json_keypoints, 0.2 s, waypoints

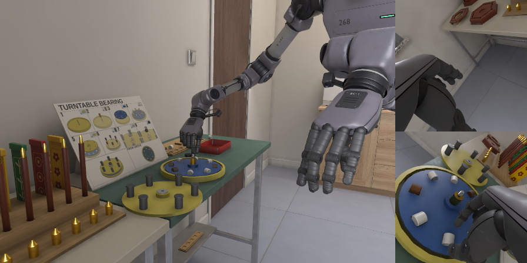R 368 -475 56, 0 0 -100, 89 46 0, 15, tips 16 25 124, 22 68 126, 5 43 72, -11 41 63, -27 38 57. L 602 194 204, 0 0 -100, -100 0 0, 96, tips 15 12 123, 26 -105 124, 5 -106 125, -16 -106 122, -40 -102 103. Base. Camera 1047 419 360, -60 -78 -19, -79 61 1
{"right": {"points": [368.5, -474.6, 175.9, 352.8, -482.9, 55.9, 384.1, -466.7, 55.8], "thumb": [15.5, 24.9, 124.5], "index": [22.3, 67.6, 125.7], "middle": [5.0, 42.7, 71.7], "ring": [-11.5, 41.1, 62.9], "little": [-27.3, 38.5, 57.1]}, "left": {"points": [602.6, 194.1, 324.4, 544.5, 194.1, 204.4, 660.5, 194.1, 204.3], "thumb": [15.0, 12.0, 123.1], "index": [25.9, -105.4, 124.4], "middle": [5.0, -106.2, 125.3], "ring": [-16.1, -106.3, 121.7], "little": [-39.7, -102.0, 103.2]}, "base": [0.0, 0.0, 0.000]}

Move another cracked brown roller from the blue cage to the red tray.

{"right": {"points": [378.7, -470.1, 197.9, 362.3, -477.6, 77.9, 395.1, -463.0, 77.8], "thumb": [15.6, 24.5, 124.5], "index": [22.9, 67.8, 125.7], "middle": [5.0, 43.2, 73.4], "ring": [-11.5, 40.1, 65.9], "little": [-27.4, 37.9, 59.5]}, "left": {"points": [602.8, 193.8, 324.4, 544.7, 193.7, 204.5, 660.7, 193.8, 204.4]}, "base": [0.1, -0.1, 0.000]}
